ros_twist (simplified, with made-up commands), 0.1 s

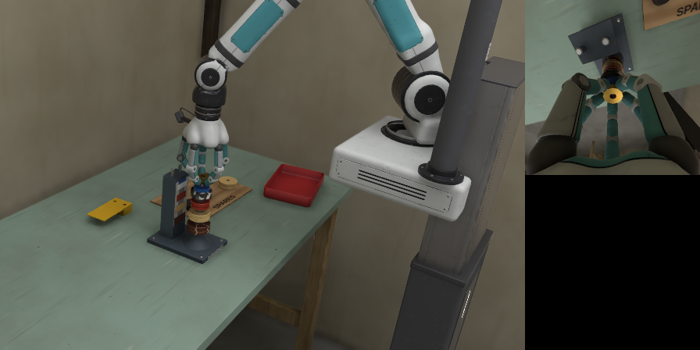R 458 262 195, 0 0 -100, -92 -38 0, 26, tips 0 -21 146, 20 -6 146, 13 17 146, -12 17 146, -19 -6 146. Camera -269 1315 789, 43 -80 -41, -85 -52 12

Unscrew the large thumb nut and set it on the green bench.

twist: {linear: {x: 0.002, y: -0.008, z: 0.016}, angular: {x: 0.00, y: 0.00, z: 0.00}}
gripper: {position: 0.012}
thumb: {thumb_x: 0.000, thumb_y: 0.000, thumb_z: 0.000}
index: {index_x: 0.000, index_y: 0.000, index_z: 0.000}
middle: {middle_x: -0.004, middle_y: -0.007, middle_z: -0.009}
ring: {ring_x: 0.000, ring_y: 0.000, ring_z: 0.000}
little: {little_x: 0.000, little_y: -0.003, little_z: -0.010}
